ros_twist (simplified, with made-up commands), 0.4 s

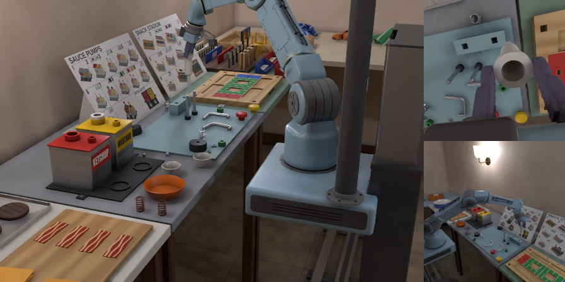R 604 -432 203, 31 0 -95, 0 -100 0, 37. Base. Camera -178 1432 688, 32 -87 -38, -94 -34 -1

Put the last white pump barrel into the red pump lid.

twist: {linear: {x: 0.011, y: 0.139, z: 0.088}, angular: {x: 0.00, y: 0.00, z: 0.00}}
gripper: {position: 0.028}
cmd_vel: {linear: {x: 0.000, y: 0.000}, angular: {z: 0.000}}
